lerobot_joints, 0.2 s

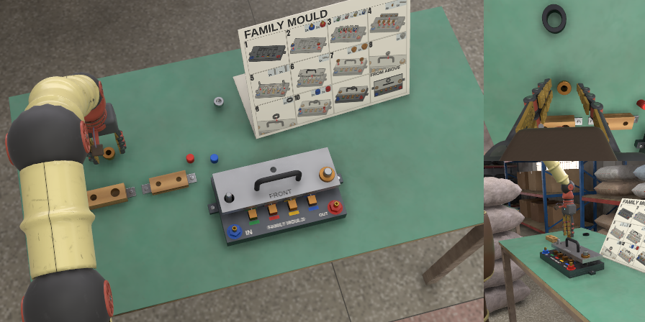R joints 23 37 32 76 0 35 -3, 617 -246 38, 0 0 -100, -34 -94 0, 53. Torso joints 284. Base. Camera -99 -149 1433, 33 -23 -91, -56 -83 1
{"j1.pos": 22.9, "j2.pos": 37.1, "j3.pos": 32.2, "j4.pos": 75.6, "j5.pos": 0.3, "j6.pos": 34.8, "j7.pos": -3.4, "grip.pos": 40, "t1.pos": 283.9, "forward.pos": 0.0, "left.pos": 0.0, "turn_left.pos": 0.0}

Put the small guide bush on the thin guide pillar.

{"j1.pos": 22.9, "j2.pos": 37.1, "j3.pos": 32.2, "j4.pos": 75.6, "j5.pos": 0.3, "j6.pos": 34.8, "j7.pos": -3.4, "grip.pos": 16, "t1.pos": 283.9, "forward.pos": 0.0, "left.pos": 0.0, "turn_left.pos": 0.0}
